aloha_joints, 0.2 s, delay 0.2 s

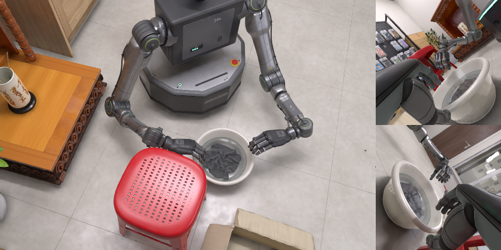R joints 2 30 120 69 -63 -61, 537 -259 162, 51 20 -84, 25 89 37, 62, tips 18 16 148, 25 96 149, 4 96 149, -14 96 145, -33 98 130. L joints 33 8 72 -93 94 94, 618 44 159, 0 -64 -76, 22 75 -63, 62, tips 18 -15 148, 25 -96 149, 5 -96 149, -15 -96 145, -33 -98 130. Torso joints 35. Camera 1066 -604 1685, -41 23 -88, 45 89 3
[0.570, 0.142, 1.256, -1.626, 1.633, 1.647, 0.55, 0.018, -0.015, 0.148, 0.025, -0.096, 0.149, 0.005, -0.096, 0.149, -0.015, -0.096, 0.145, -0.033, -0.098, 0.130, 0.031, 0.527, 2.091, 1.205, -1.096, -1.073, 0.55, 0.018, 0.016, 0.148, 0.025, 0.096, 0.149, 0.004, 0.096, 0.149, -0.014, 0.096, 0.145, -0.033, 0.098, 0.130, 0.035]

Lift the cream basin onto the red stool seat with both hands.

[0.556, 0.125, 1.223, -1.645, 1.627, 1.602, 0.45, 0.018, -0.020, 0.148, 0.025, -0.089, 0.149, 0.005, -0.089, 0.149, -0.015, -0.090, 0.145, -0.033, -0.092, 0.130, 0.016, 0.478, 2.059, 1.186, -1.099, -1.129, 0.44, 0.018, 0.022, 0.148, 0.025, 0.089, 0.149, 0.004, 0.089, 0.149, -0.014, 0.090, 0.145, -0.033, 0.095, 0.130, 0.035]
